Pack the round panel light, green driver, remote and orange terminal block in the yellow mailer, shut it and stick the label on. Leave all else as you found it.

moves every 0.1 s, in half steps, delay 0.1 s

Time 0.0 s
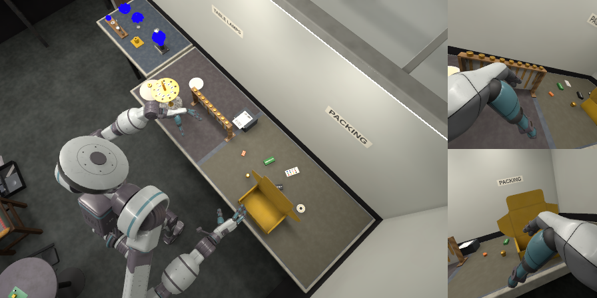C569 R506896311515554583592461509119t521486652i530630654m506630655e392865185 L446889435556565448431501428119t521513652i530370654m506370654e297907419

hold
R500494500 L500492500
R501480503e500492500 L502476501501500498500e499478502
R501462503503500499500e499484502 L502456501e499454502
R502446501e497480501 L501440503503500499500e499440502
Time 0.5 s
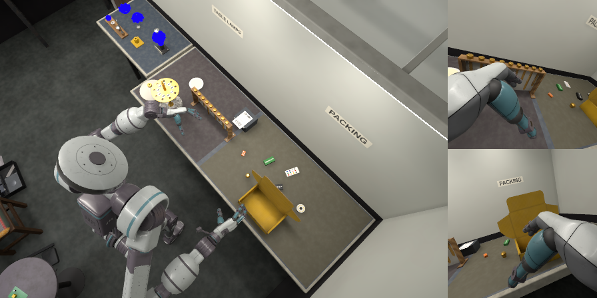C569 R506893311515554583592461508119t521486652i530630654m506630655e392865185 L446885435556564448431502428119t521513652i530370654m506370654e297905420

R502444501501500498500e496482500 L500440500e499440502
R500448500e497484501 L500444500e498442499
R500454500e496486500 L500452500500500500500e495444496
R500458500e497490501 L500458500e495446493
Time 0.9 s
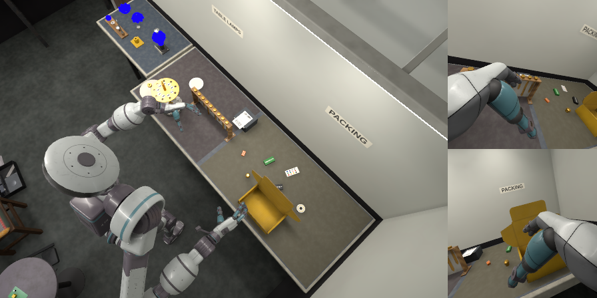C569 R506880311516553583591460508119t521486652i530630654m506630655e391860185 L446871435556564449431503428119t521513652i530370654m506370654e297890420

R500462500500500500500e497494501 L500462500e494446490
R498464499e495498502 L498468499e493446488
R499472497499500502500e494504504 L499478497499500502500e491450482
R497488496496500503500e494508504 L498498499e492462480
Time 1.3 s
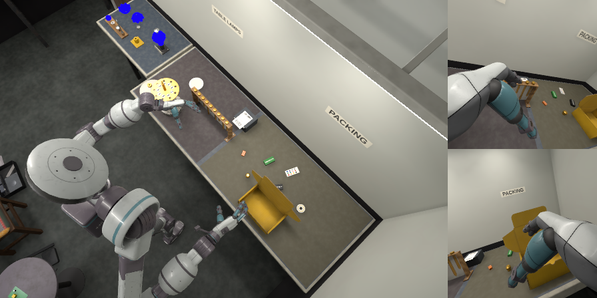C569 R506873311516552584591460508119t521486652i530630654m506630655e391860186 L446864435557564449431503428119t521513652i530370654m506370654e296881418

R497504496 L498514499496500503500
R499508497496500503500 L499516497
hold
R501492503
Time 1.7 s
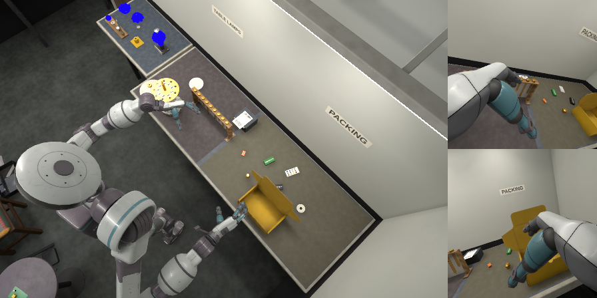C569 R506874310515555582592462508119t521486652i530630654m506630655e390860186 L446867435555564447431500428119t521513652i530370654m506370654e295876415

hold
Lm500501500
Li498500500m500515501
Li495500500m500553484
Li493500499m502570455
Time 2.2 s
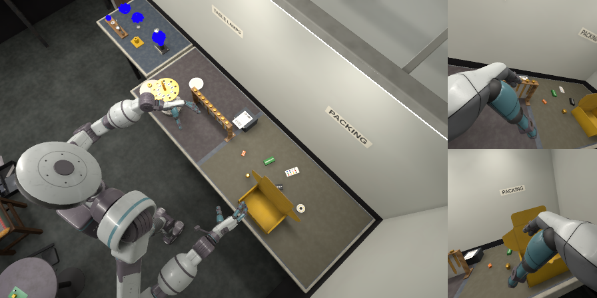C569 R506873311515555582592462509119t521486652i530630654m506630655e390861186 L446866435556564447431501428119t521514652i530370654m506373655e295876416

Li494500499m503556445
Lm502525459
Lm501506482
Lm500502492
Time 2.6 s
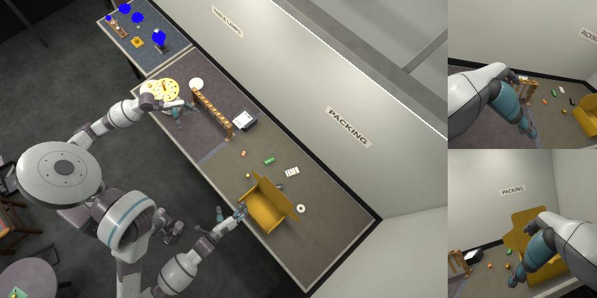C569 R506873311515555582592462509119t521486652i530630654m506630655e390861186 L446866435556564447431501428085t521514652i522371653m508445600e295876416

Lm500500494
hold
hold
hold
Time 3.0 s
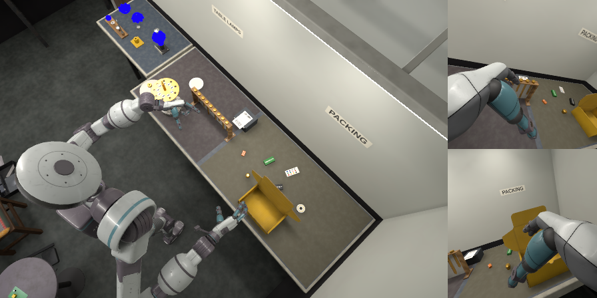C569 R506873311515555582592462509119t521486652i530630654m506630655e390861186 L446866435556564447431501428085t521514652i522371653m508446593e295876416

Rm500499500
Ri497500500m500482500
Ri494500500m500450485
Ri493500499m502433457
Ri494500499m503445442
Rm503473454
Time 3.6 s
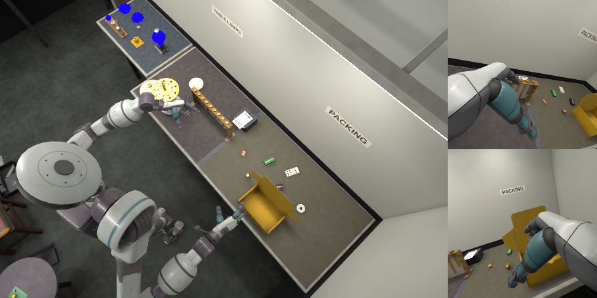C569 R506873311515554583592462509092t521486652i524629653m506569628e390861186 L446866435556564447431501428085t521514652i522371653m508446593e295876416

hold
hold
Rm500500498
hold
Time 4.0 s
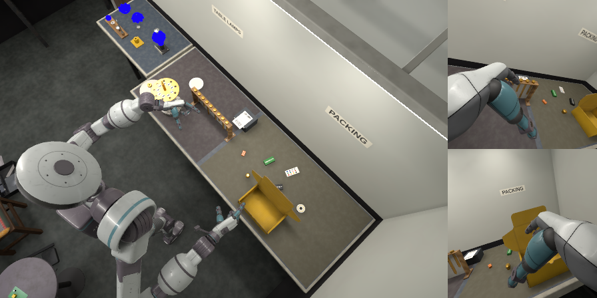C569 R506873311515554583592462509085t521486652i521629653m509555593e390861186 L446866435556564447431501428085t521514652i522371653m508446593e295876416

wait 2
L500476500
L500450500
L500426500
L498420499
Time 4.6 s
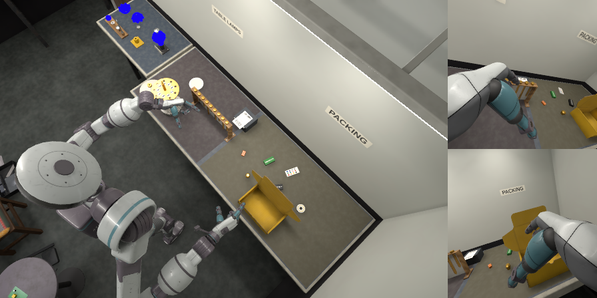C569 R506873311515554583592462509085t521486652i521629653m509555593e390861186 L446860435556564448431501428085t521514652i522371653m508446593e296875418

L500414500
L500418500
L500428500
L500444500
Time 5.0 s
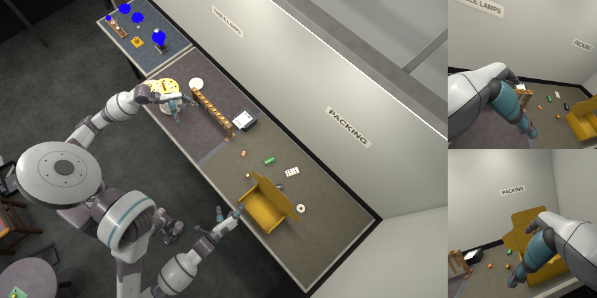C569 R506873311515554583592462508085t521486652i521629653m509555593e390861186 L446843435556564448431501428085t521514652i522371653m508446593e301869425

L500470500
L500490500
hold
hold
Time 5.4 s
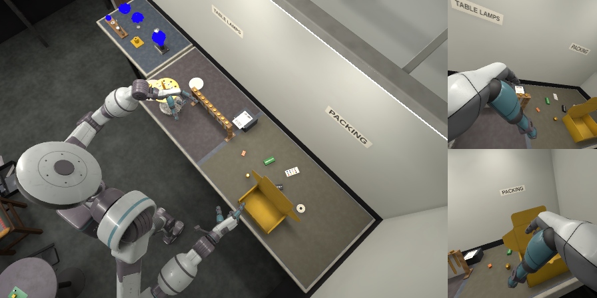C569 R506873311515555582592462509085t521486652i521629653m509555593e390861186 L446836435556564447431501428085t521514652i522371653m508446593e303866428

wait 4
B501502499
B503506497
B504511495
B506515494
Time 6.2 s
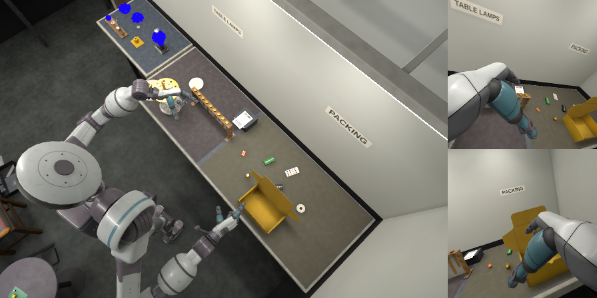C569 R505873311515554583592462508085t521486652i521629653m509555593e388860188 L446835435555565447431501428085t521514652i522371653m508446593e303866431

B507518493
B509521491
L500500500 B510524489
B511527487
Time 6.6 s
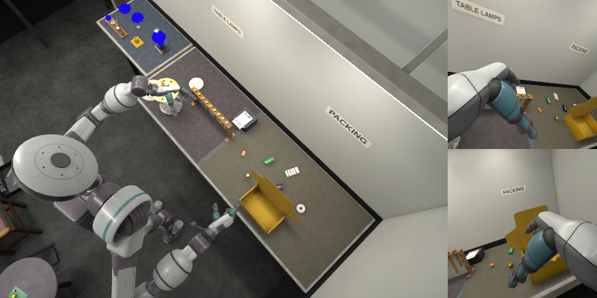C569 R501873315517554582592462506085t521486652i521629653m509555593e382861193 L444836440554564446429501429085t521514652i522371653m508446593e301866437

B513530486
B514533486
B515535485
B515536484
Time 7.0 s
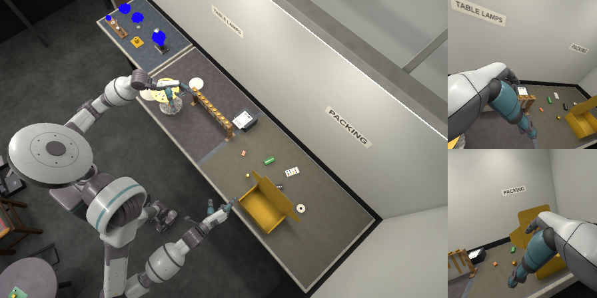C569 R494873320520554581592462503085t521486652i521629653m509555593e370860204 L442835448552564444426501432085t521514652i522371653m508446593e299866451

B516537483
B516538483
B516539483
B517539482
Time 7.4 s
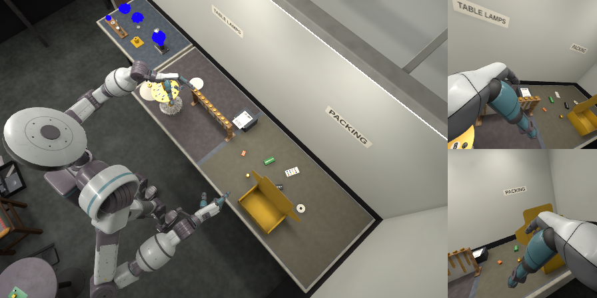C569 R485873329524554580592462498085t521486652i521629653m509555593e356861218 L440836459549564442423501436085t521514652i522371653m508446593e297866468

B517539482
B516539483
B516538484
B515536484
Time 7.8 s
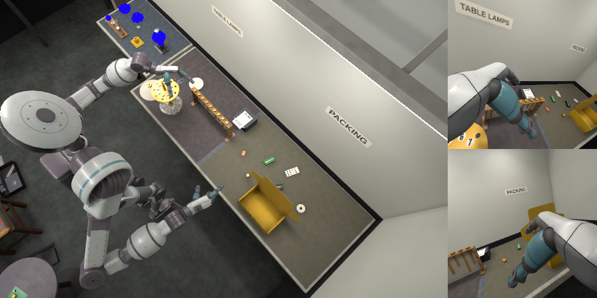C569 R476873338528554579592462493085t521486652i521629653m509555593e341861234 L438836470546564439420501440085t521514652i522371653m508446593e296866487

B514534484
B514532485
B513530487
B511527488
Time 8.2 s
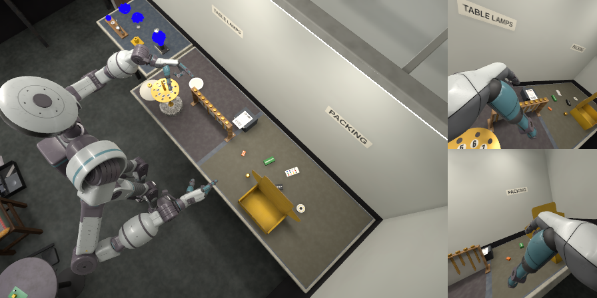C569 R469873346532554577592462489085t521486652i521629653m509555593e329861248 L436836480543564437417501444085t521514652i522371653m508446593e295866503

B510524490
B509521491
B507517492
B505513494
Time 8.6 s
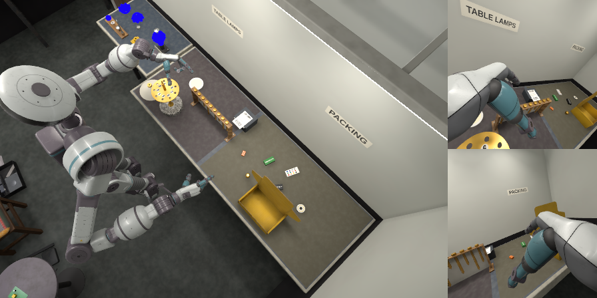C569 R463873353535554576591462486085t521486652i521629653m509555593e320861261 L436836488541564435415501447085t521514652i522371653m508446593e296866517

B504510496
B503506497
hold
hold
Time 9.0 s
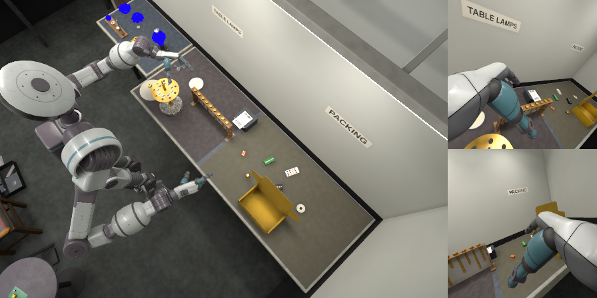C569 R462873355536554576591462485085t521486652i521629653m509555593e318861264 L436836490540564435415501448085t521514652i522371653m508446593e296866520

hold
hold
hold
hold
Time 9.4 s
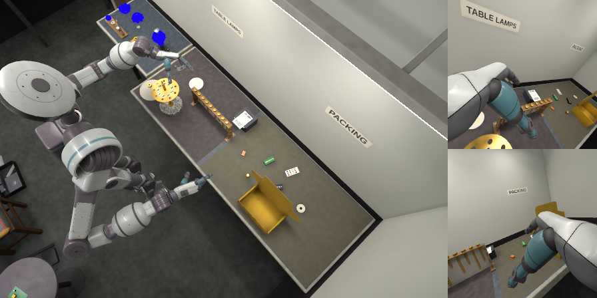C569 R462873354536554576591462485085t521486652i521629653m509555593e318861264 L436836490540564435415501448085t521514652i522371653m508446593e296866520

hold
hold
hold
hold
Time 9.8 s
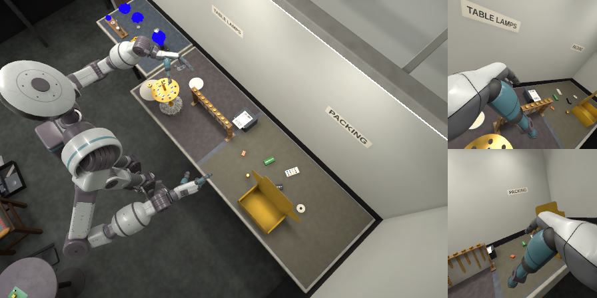C569 R462873355536554576591462485085t521486652i521629653m509555593e318861264 L436836490540564435415501448085t521514652i522371653m508446593e296866520

hold
hold
R521508526502504505500t500502501i500491502 L502510528502504501500
R542516551502508510500t500505501i500488502 L505522558504506502500
R558522573502510514500t500509501i500486501e561616599 L510536585505508503500
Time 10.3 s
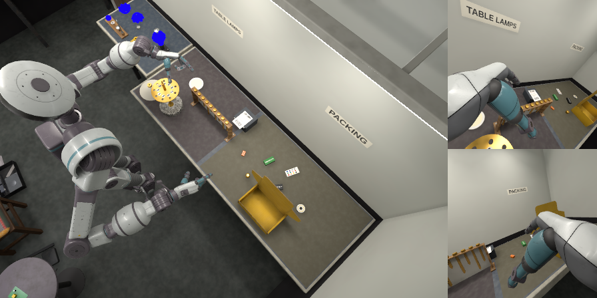C569 R463873356536555576591463484084t521486652i521628653m509555593e319865267 L436836492539565435414501449085t521514652i522371653m508446593e296866521

R565526581503512517500t500511501i500488500e583594581 L512546595505510503500
R571526583503514517500t500512501i500489500e594584577 L510550594505512503500
R570528579503514517500i500489498e591578587 L508556588505512503500
R568524580504514515500t500504498i501489492e590566584 L508558584508510502500
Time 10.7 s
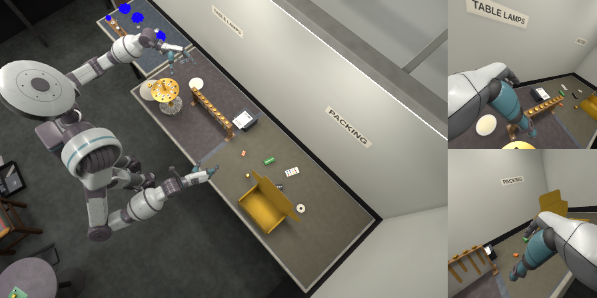C569 R477879373536557574593474475063t522499655i521610654m509555593e334887286 L437846510533568435410501456085t521514652i522371653m508446593e294862523

R567524582504514515500t500506499i501492491e593554583 L509564582508510502500
R566526583503512517500t500508500i501496492e591550591 L508572580507510504500
R568524584503512517500t500509499i501497493e596538581 L508572575507510504500
R569526583503514517500t501510493e590530584 L507580568508510502500
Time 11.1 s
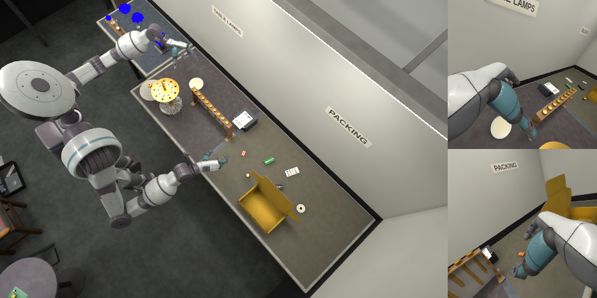C569 R491884390536558573593486465049t522506653i522598645m509555593e354899305 L439859528526571435407501464085t521514652i522371653m508446593e297861524

R567524577502514514500t502511487i500499499e581524593 L507580563508510502500
R556520567502510514500t501509497i501495498m500500499e577512566 L506584561508510502500
R543518554501508512500t499497503i500500499m500499500e565502541 L507588559507510504500
R525510530t499500497m500499500e536500522 L506588556507510504500
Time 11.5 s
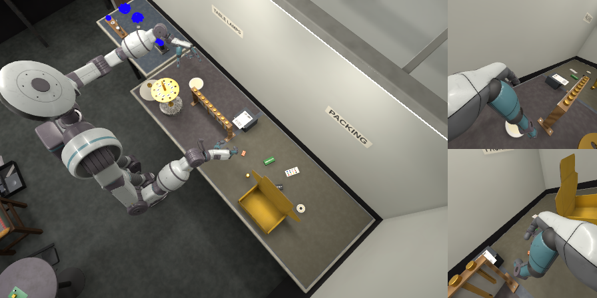C569 R506890408535561571590499456034t523520646i524594641m509555592e375904323 L440879544519575437404501473085t521514652i522371653m508446593e305861523

Rt499502496i500499500e511500510 L507580555508510502500
Rt500511494i501493499m500500497 L504574546507508504500
Rt500501495i500501500m500501500 L502556537505506503500
R500498500 L503528521
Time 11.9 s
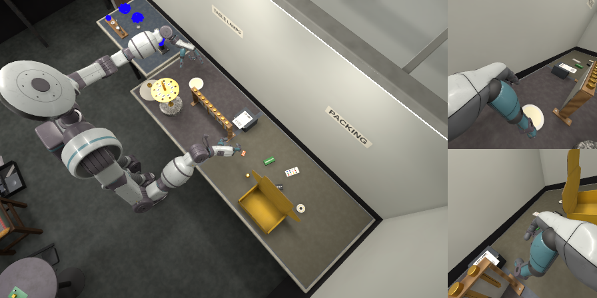C569 R508891410535562570589500455031t522522643i524592640m509554592e377904324 L441895553514577438402501479085t521514652i522371653m508446593e313860523

Ri499505501 L501512507
Rm500500501
hold
hold
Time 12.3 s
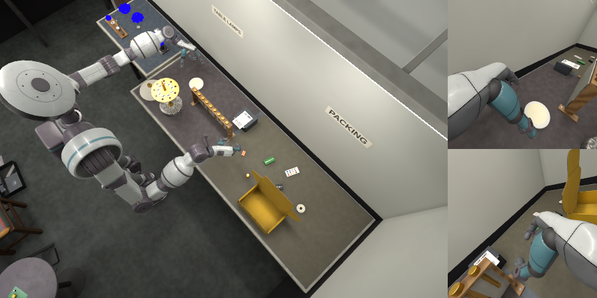C569 R509891410535562570589500455034t523521639i523596640m509555593e377904324 L441898556513578439402500480085t521514652i522371653m508446593e316859523

hold
hold
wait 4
L501504498
L504522487
